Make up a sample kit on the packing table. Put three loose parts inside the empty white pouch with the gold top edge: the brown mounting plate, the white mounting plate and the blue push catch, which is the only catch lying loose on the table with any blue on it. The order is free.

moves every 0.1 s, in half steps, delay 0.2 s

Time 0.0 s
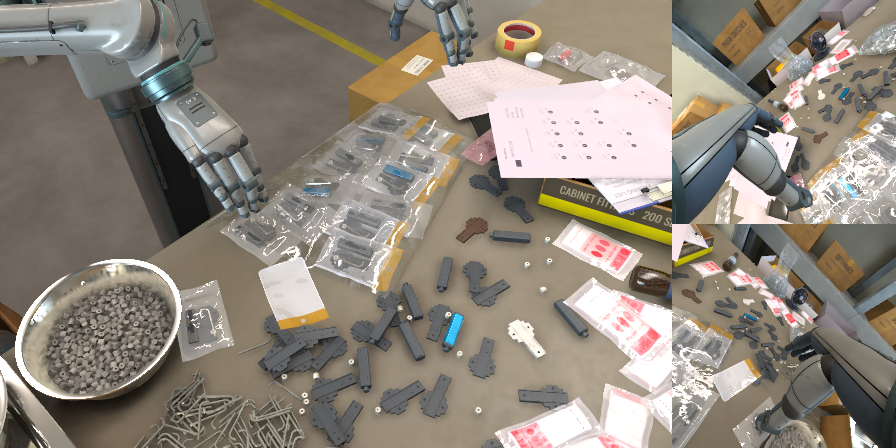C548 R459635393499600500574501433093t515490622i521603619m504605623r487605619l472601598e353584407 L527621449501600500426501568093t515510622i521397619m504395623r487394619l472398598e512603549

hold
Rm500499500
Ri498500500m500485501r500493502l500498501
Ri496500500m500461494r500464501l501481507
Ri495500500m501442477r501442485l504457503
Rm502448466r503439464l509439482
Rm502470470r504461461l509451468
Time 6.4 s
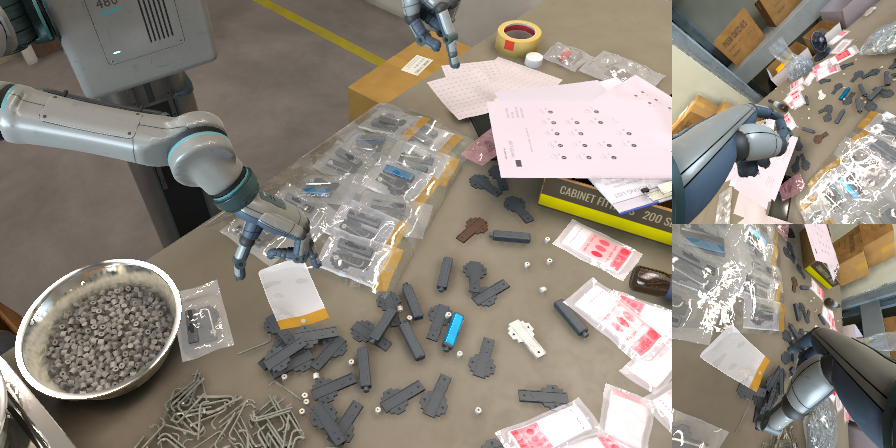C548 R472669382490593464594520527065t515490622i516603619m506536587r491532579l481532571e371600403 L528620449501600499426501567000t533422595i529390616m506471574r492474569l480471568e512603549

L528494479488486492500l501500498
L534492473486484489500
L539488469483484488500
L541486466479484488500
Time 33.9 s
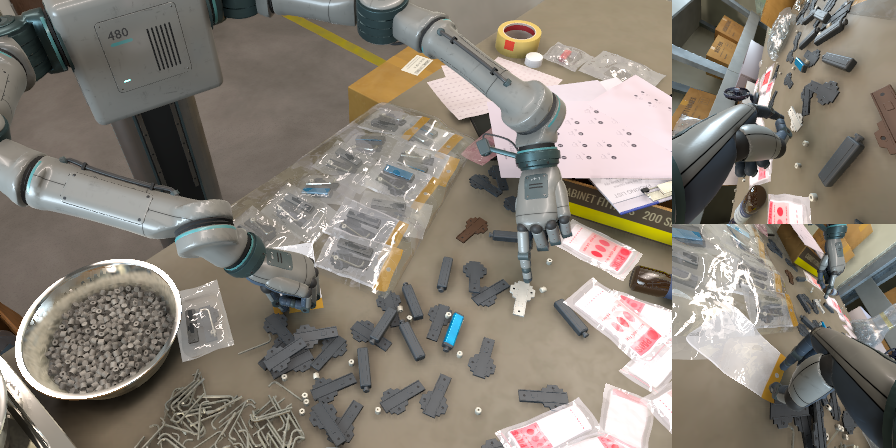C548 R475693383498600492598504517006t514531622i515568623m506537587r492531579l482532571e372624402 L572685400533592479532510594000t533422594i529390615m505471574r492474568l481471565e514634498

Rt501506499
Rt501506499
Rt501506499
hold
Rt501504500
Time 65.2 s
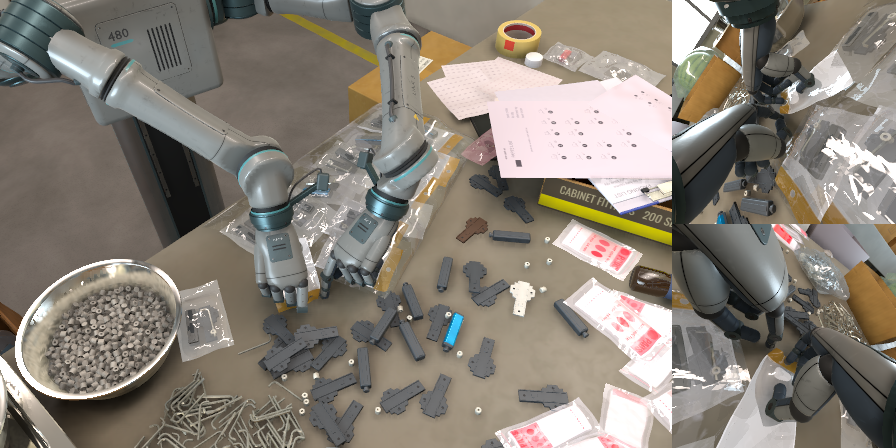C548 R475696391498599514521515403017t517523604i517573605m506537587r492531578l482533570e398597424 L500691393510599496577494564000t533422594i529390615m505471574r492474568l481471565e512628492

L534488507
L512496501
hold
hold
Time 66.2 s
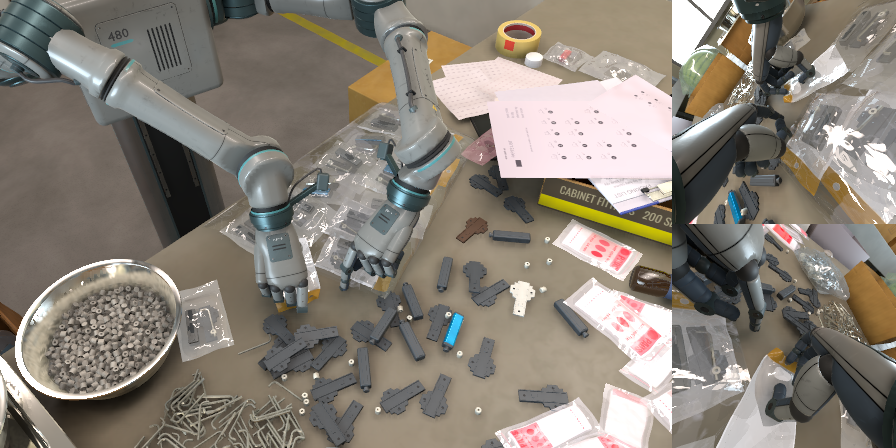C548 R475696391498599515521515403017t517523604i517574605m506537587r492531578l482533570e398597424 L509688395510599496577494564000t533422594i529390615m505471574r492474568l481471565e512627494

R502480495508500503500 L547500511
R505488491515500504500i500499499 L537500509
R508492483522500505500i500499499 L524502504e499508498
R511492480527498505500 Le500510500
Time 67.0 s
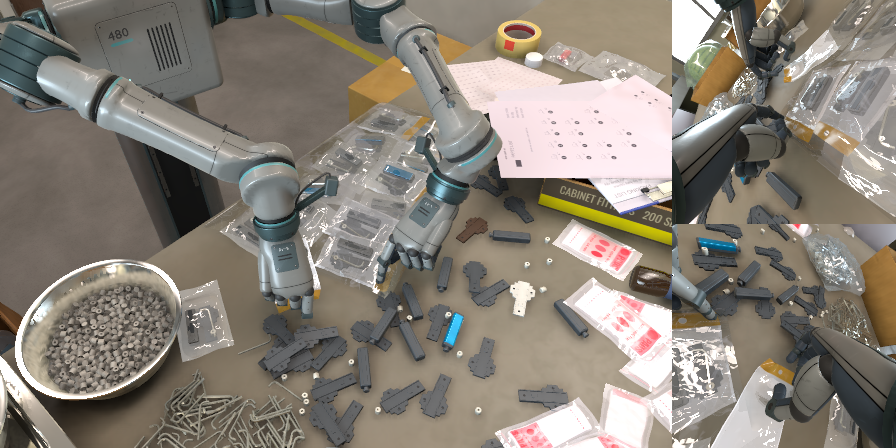C548 R477690387492593535519536409017t517523604i517573605m506537587r492531578l482533570e396605418 L522688398510599497577495564000t533422594i529390615m505471574r492474568l481471565e512630493

R507504501
hold
R500500500500500500500
hold
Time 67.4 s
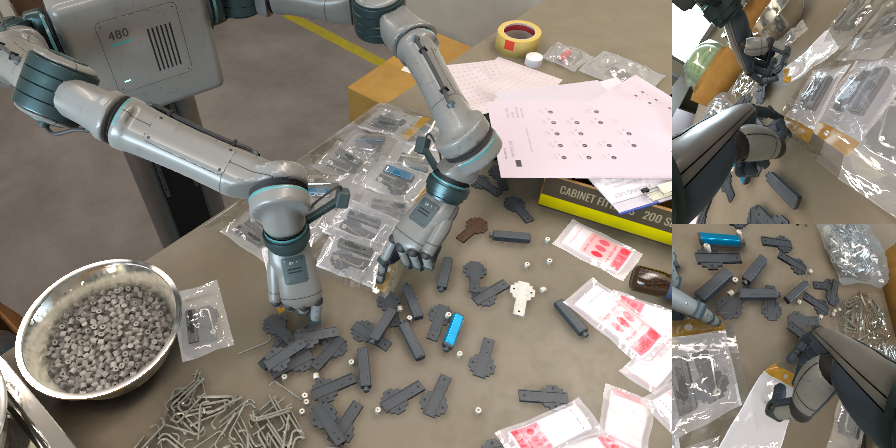C548 R480691387490588546519547414017t517523604i517573605m506537587r492531578l482533570e400613418 L522688398510599497577495564000t533422594i529390615m505471574r492474568l481471565e512630493

L500500500
hold
hold
R502504504t501505500i501495500
R504510505
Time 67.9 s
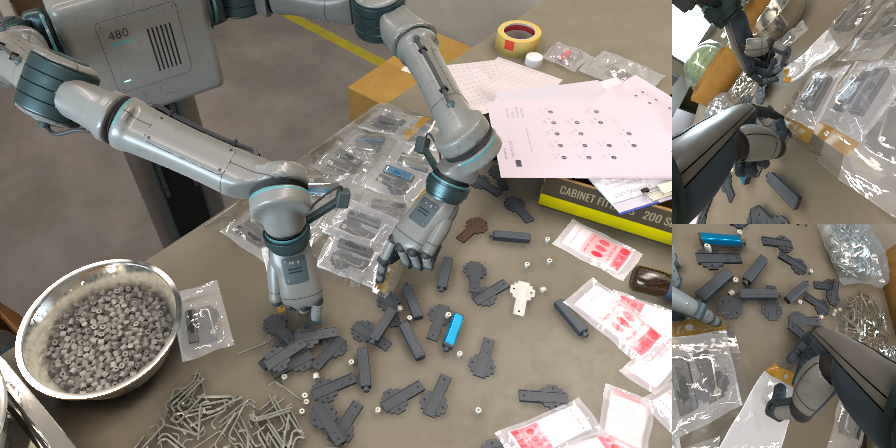C548 R480691387490588546519547414017t517523604i517573605m506537587r492531578l482533570e400613418 L522688398510599497577495564000t533422594i529390615m505471574r492474568l481471565e512630493

R504514505i501495500
R503514503t500501500i500499500
R502510504t500501499i500497499m500499499r500500499l501500500
R500508504t500501500i500499500m500499500
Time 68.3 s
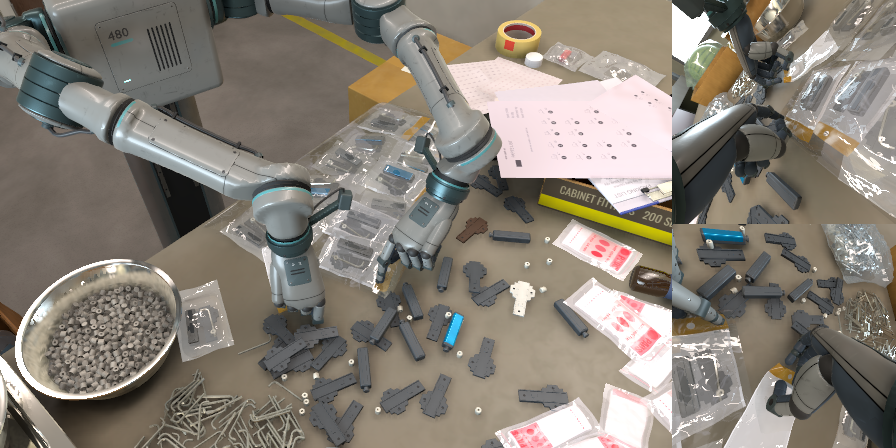C548 R480693388490588546519547414010t518527604i518568605m506537587r492531578l482533570e401614418 L522688398510599497577495564000t533422594i529390615m505471574r492474568l481471565e512630493

R500504504t500502499i500495499m500500499
R499502507t500499500i500500501m500501501l500500501
R499500507t500499500i500501500
R499500507t500499500m500500501
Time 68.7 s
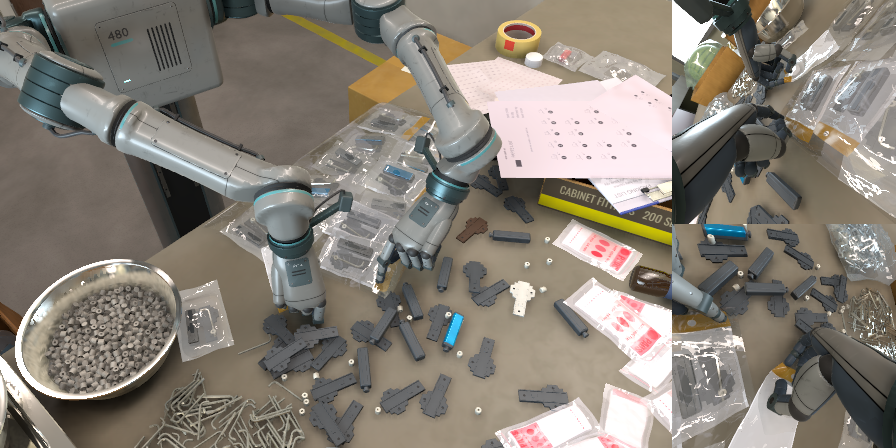C548 R480694389490588546519547414007t517529604i518566605m506536586r492531578l482533570e401615418 L522688398510599497577495564000t533422594i529390615m505471574r492474568l481471565e512630493

hold
hold
R500500500
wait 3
R499498498488502499500t500505501i500496500
R500498496476504496500e494468507
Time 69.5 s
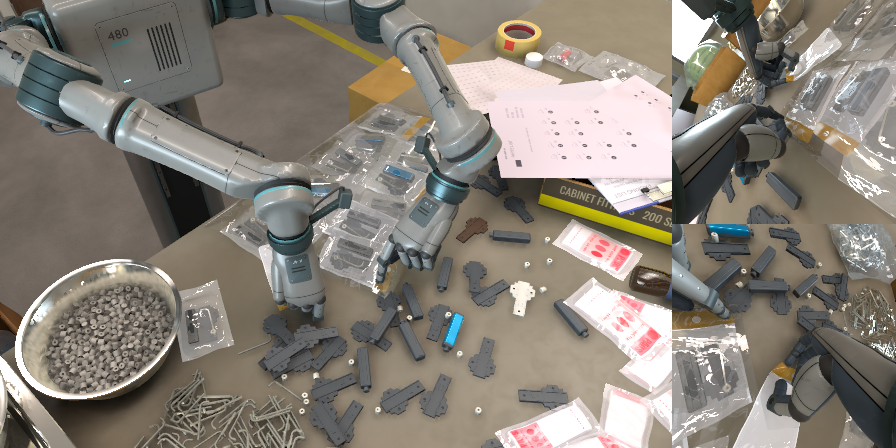C548 R480694391490588546519547414009t517528604i518567605m506536587r492531578l482532570e401613418 L522688398510599497577495564000t533422594i529390615m505471574r492474568l481471565e512630493

R502498499469504494500t500504500i500496500
R502500499466506493500t500499500i500499500
R503502501466506493500t501501498i501496498m500500498r500500499l501500499
R501504502464506494500t500501500i500499500m500501500r499500500l501500500e522468538
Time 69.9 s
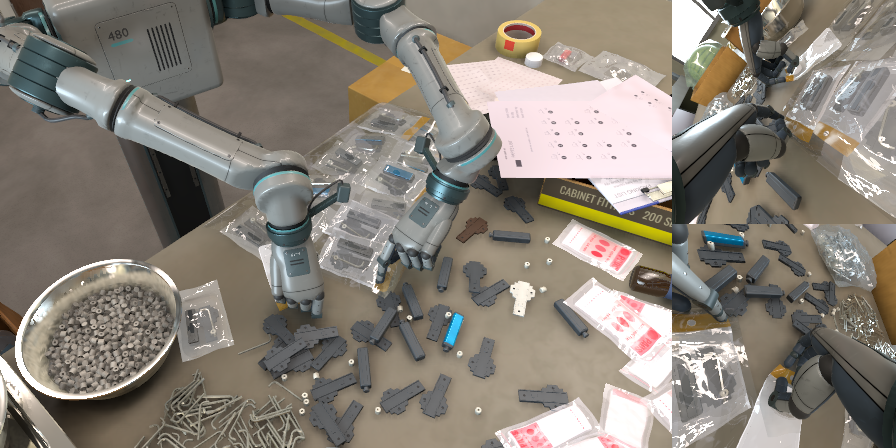C548 R480694389494594532518533407003t517532604i518564605m506536587r492531578l482532570e400608420 L522688398510599497577495564000t533422594i529390615m505471574r492474568l481471565e512630493

R501506502467506495500t500502499i501496498m500500499r500500499e519480533
R498506501472504495500t500501501i500501501m500500501r500500501l500500501e515488524
R498504501479504497500
R500504500486502498500e510498513
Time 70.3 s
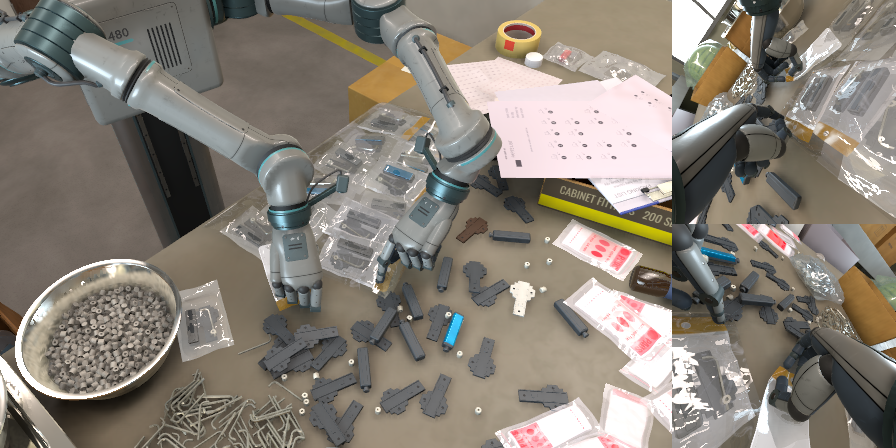C548 R481695388499600507514507401001t518533604i519561604m507536586r491531578l482532570e404601428 L522688398510599497577495564000t533422594i529390615m505471574r492474568l481471565e512630493

R501502502491500500500r500500499
R501502502497500499500r500500499
hold
hold
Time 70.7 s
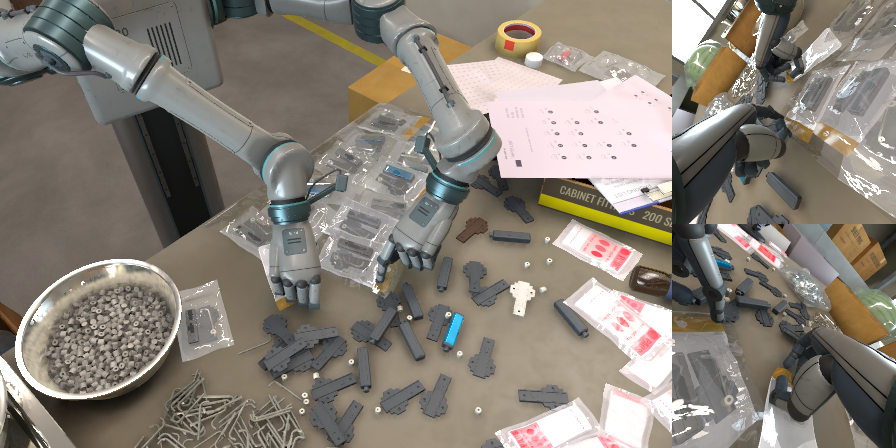C548 R481696388501600495513495401001t518534604i519562605m507536587r492531579l482532571e406600431 L522688398510599497577495564000t533422594i529390615m505471574r492474568l481471565e512630493

hold
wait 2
R500504500e497506493
R500506500e497510488
Re497506493
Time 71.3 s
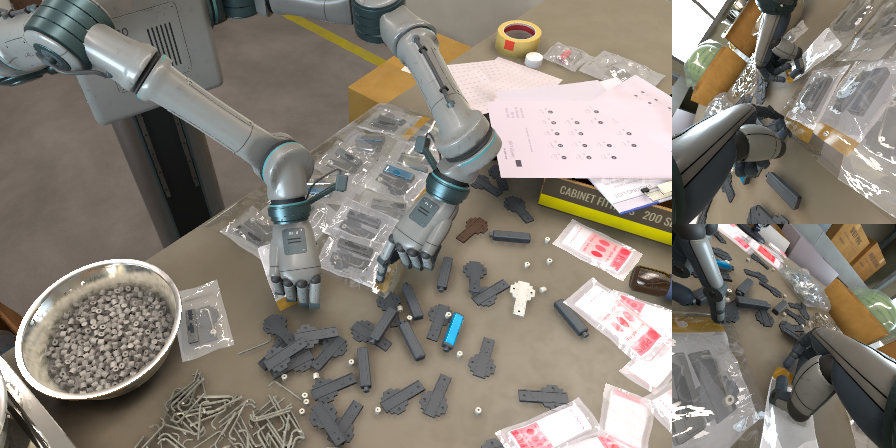C548 R481696388501600495513495401001t518534604i519562605m507536587r492531578l482532571e406600430 L522688398510599497577495564000t533422594i529390615m505471574r492474568l481471565e512630493

hold
R498500501
hold
hold
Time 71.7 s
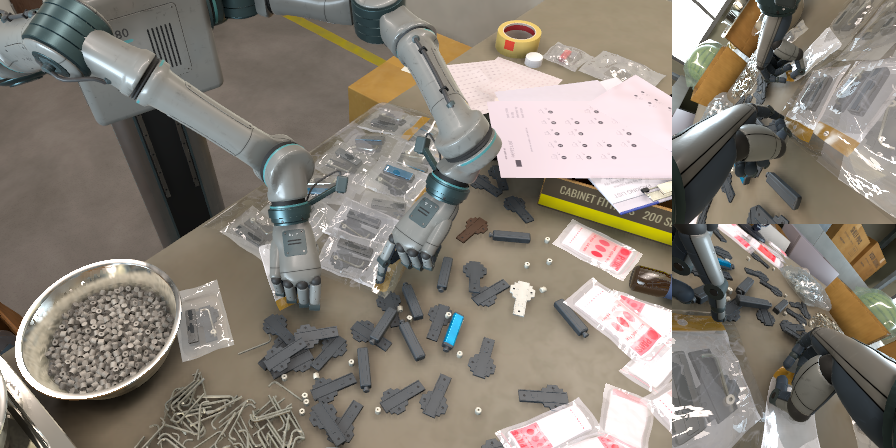C548 R481697388501600495513495401001t518534604i519562605m507536587r492531578l482532571e405601429 L522688398510599497577495564000t533422594i529390615m505471574r492474568l481471565e512630493

R500494500e498500495 L496500500
R500488500e491498491 L488500499
R496486500e488498488 L480500496
R489486496498500501500e485494487 L473500493
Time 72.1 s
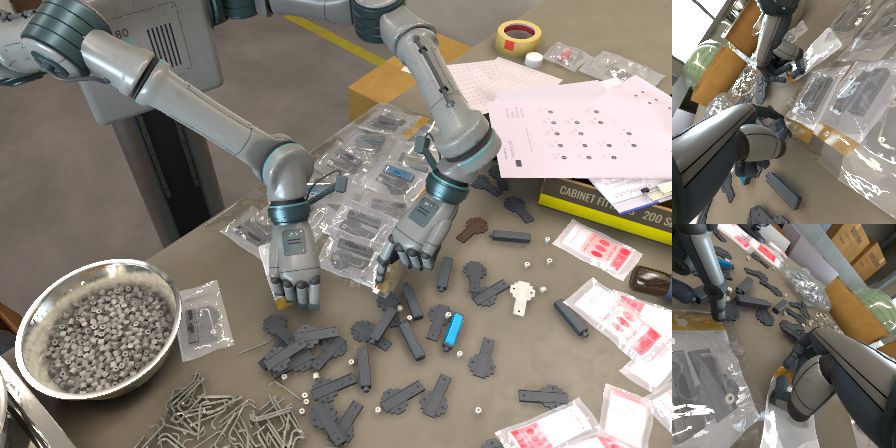C548 R481696388501600495513495401001t518534604i519562605m507536587r492531578l482532571e405600429 L522688398510599497577495564000t533422594i529390615m505471574r492474568l481471565e512630493

R482490490497496499500e482486489 L468500493
R475496483496490500500e478482490 L466500493
R472500478494488501500e478484490 L466500493
R476502476493490499500e481488491 L468498493
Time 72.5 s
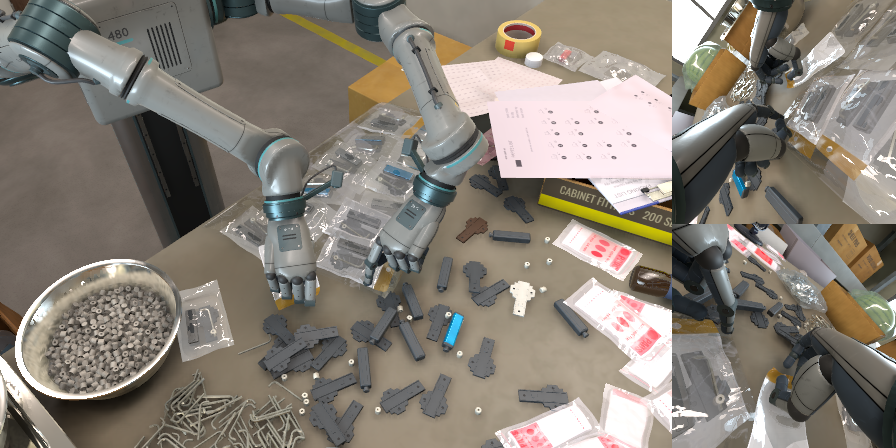C548 R479693387502600494514494401001t518534604i519562605m507536587r492531578l482532571e402599426 L516688397510599497577495564000t533422594i529390615m505471574r492474568l481471565e512629494

R483508482 L467500491
R490512487 L466504493
R498512495500500500500 L469508494
R501510497 L473510495
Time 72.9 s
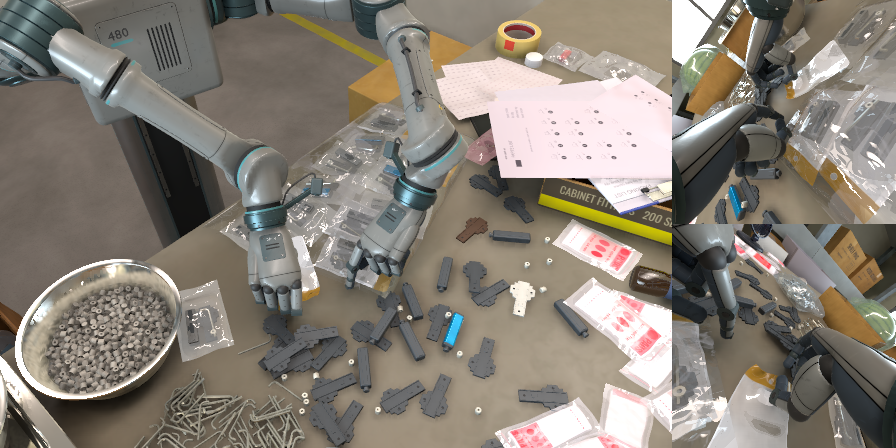C548 R473694382502599490521490403001t518534604i519562605m507536587r492531578l482532571e398596425 L509688395510599497577495564000t533422594i529390615m505471574r492474568l481471565e512628494

R500510500 L478508495
R500508500 L488506497
hold
L497502499
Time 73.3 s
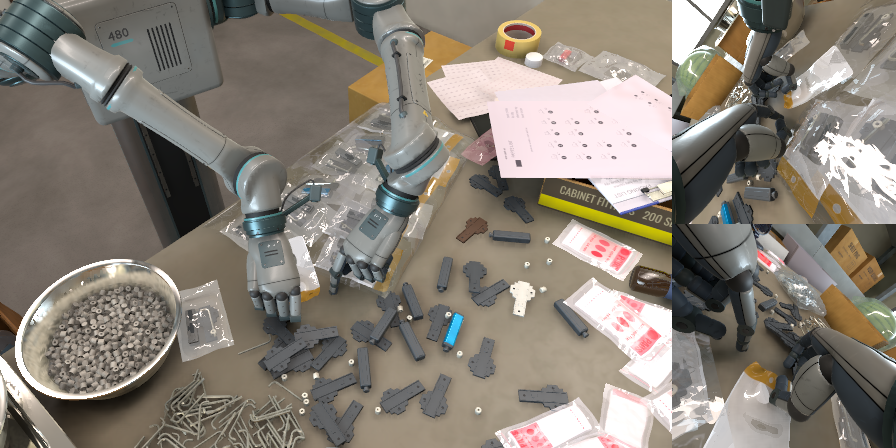C548 R473697381503599490521490403001t518534604i519562605m507536587r492531578l482532571e398598424 L503690394510599497577495564000t533422594i529390615m505471574r492474568l481471565e512628493

Rt499499500
hold
hold
R498502501 L494502501
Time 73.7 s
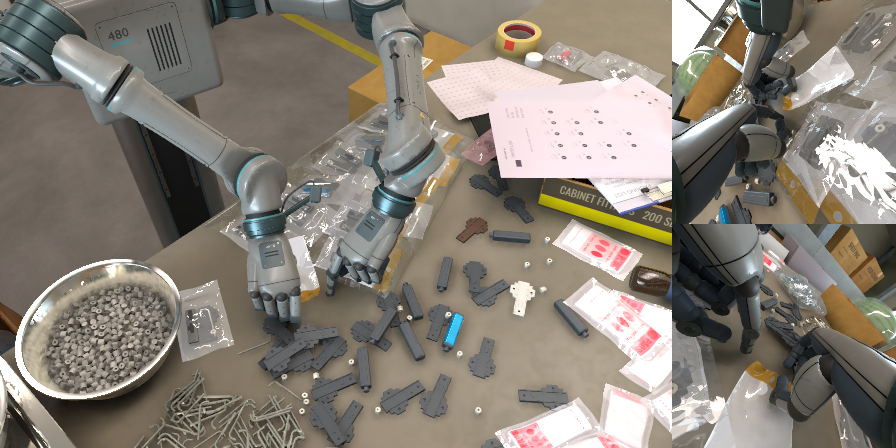C548 R473697381502599490521490403001t517534604i519562605m507536587r492531578l482532571e398598424 L502690394510599497577495564000t533422594i529390615m505471574r492474568l481471565e512628493

R500504500t500499501 L485502500
L485500500
L488500499
Rt500499501 L492500497
L492498497
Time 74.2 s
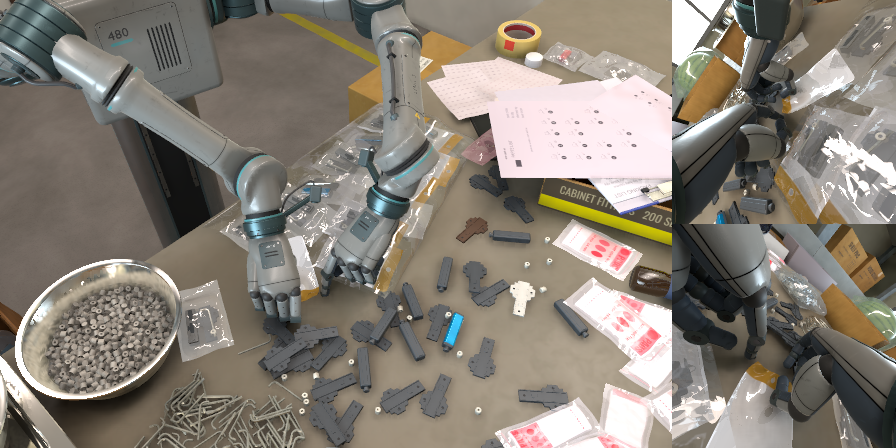C548 R473697381502599490521490403001t517533604i519562605m507536587r492531578l482532571e399598424 L500690394510599497577495564000t533422594i529390615m505471574r492474568l481471565e512628493

L492498497
Rt501498501 L492498497
hold
hold
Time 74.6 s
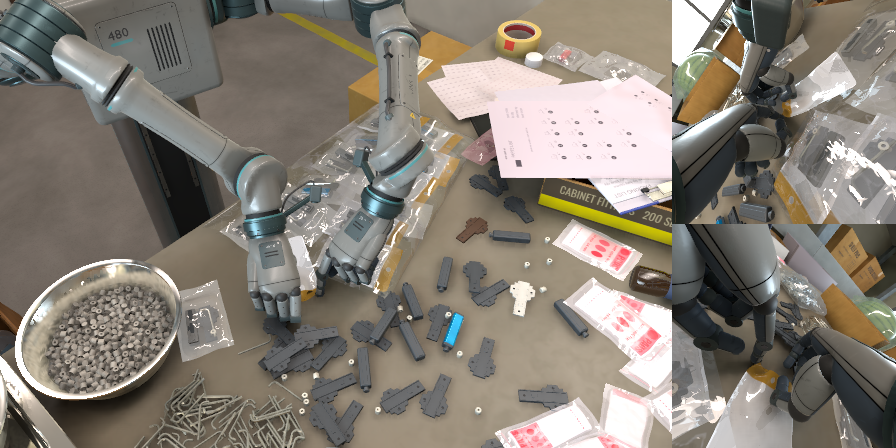C548 R473697382502599490521490403001t517533604i519562605m507536587r492531578l482532571e398598424 L498690394510599497577495564000t533422594i529390615m505471574r492474568l481471565e512628493

L500500500
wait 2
L497500499
L493498499
L493498499
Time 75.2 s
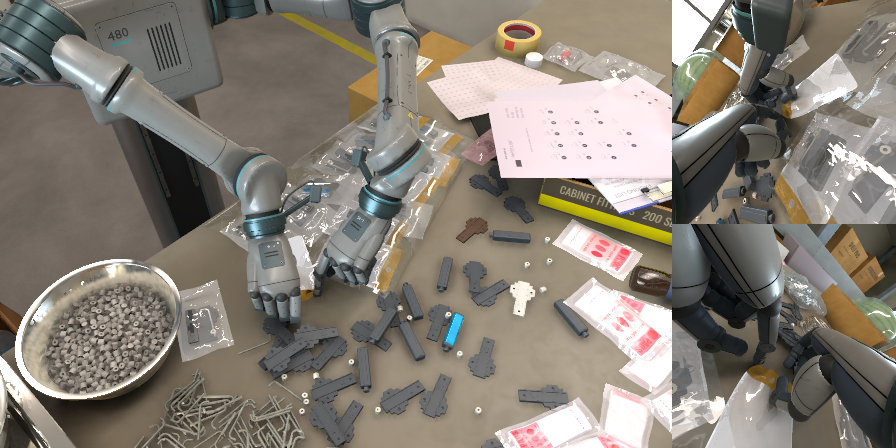C548 R473697381502599490521490403001t517533604i519562605m507536587r492531578l482532571e398598424 L497690394510599497577495564000t533422594i529390615m505471574r492474568l481471565e512627493

L493498499
Rt501499502
hold
hold
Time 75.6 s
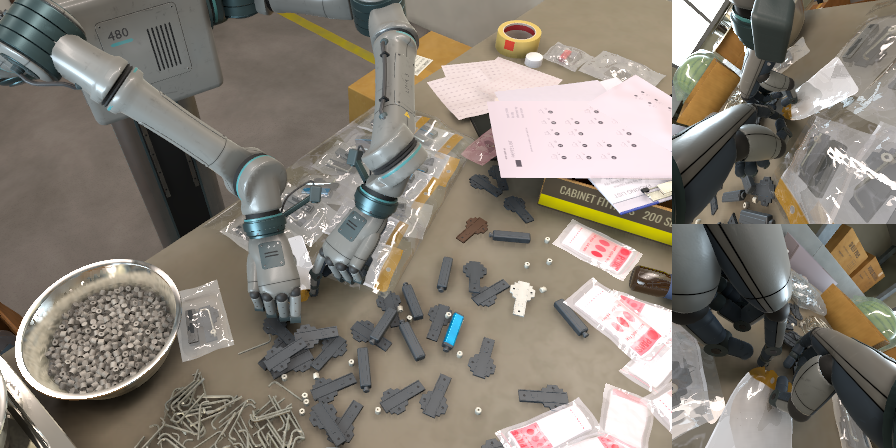C548 R473697381502599490521490403001t517533604i519562605m507536587r492531578l482532571e398598424 L495689394510599497577495564000t533422594i529390615m505471574r492474568l481471565e512627493

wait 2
L505502496
L507502492
L506500489
L501498488
L497500488
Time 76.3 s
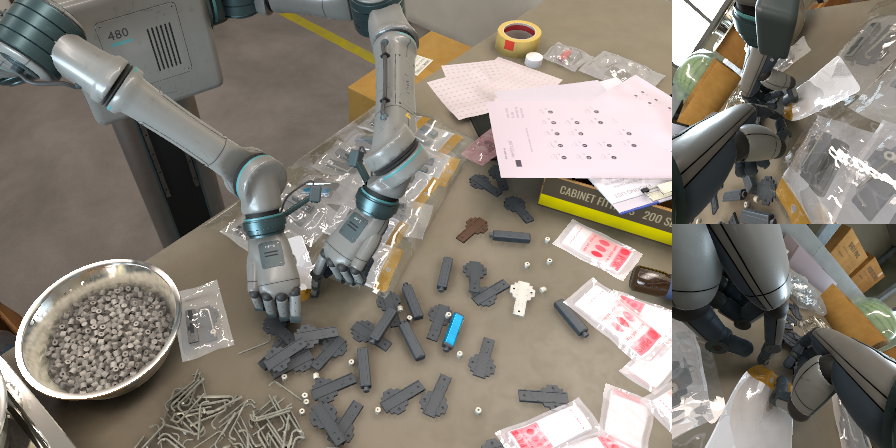C548 R473697381502599490521490403001t518533604i519562605m507536587r492531578l482532571e398598424 L496689393510599497577495564000t533422594i529390615m505471574r492474568l481471565e511627492

L491500489
hold
hold
Rt500499501 L502502499
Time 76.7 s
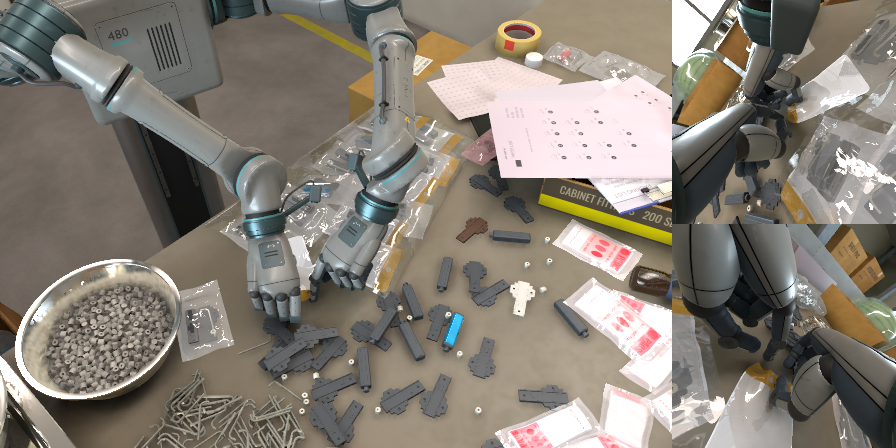C548 R473697381502599490521490403001t518533604i519562605m507536587r492531578l482532571e398598424 L495689390509599497577495564000t533422594i529390615m505471574r492474568l481471565e510627489

hold
L500502500
L501500506
L501502513
L500502513
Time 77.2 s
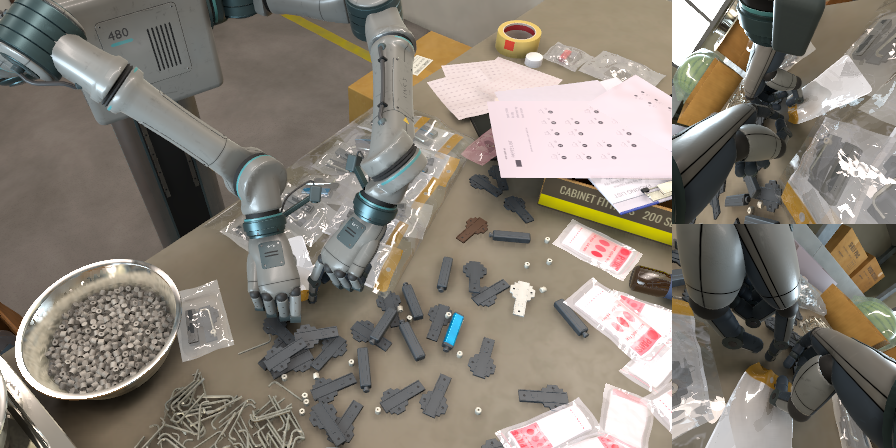C548 R473697381503599490521490403001t517533604i519562605m507536587r492531578l482532571e398598424 L495689390510599497577495564000t533422594i529390615m505471574r492474568l481471565e510627489

L497502512
Rt501498501 L497504508
L500508504
L499510503
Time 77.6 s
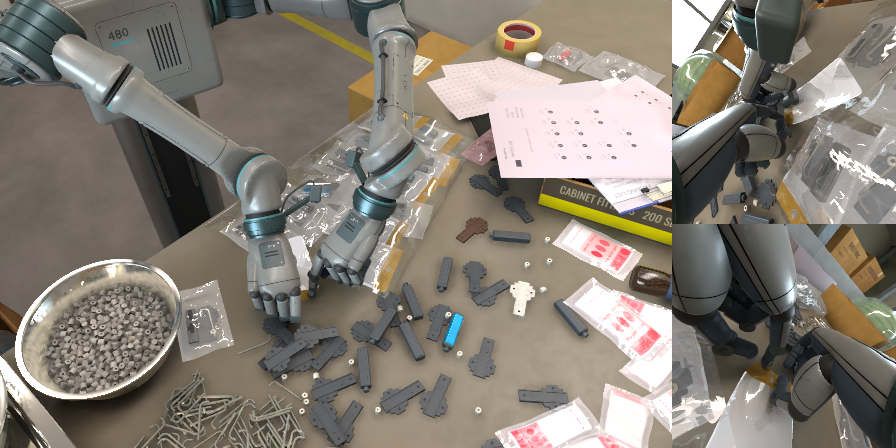C548 R473697381503599490521490403001t517533604i519562605m507536587r492531578l482532571e398598424 L495689393510599497577495564000t533422594i529390615m505471574r492474568l481471565e512626493

L499510503
hold
hold
hold
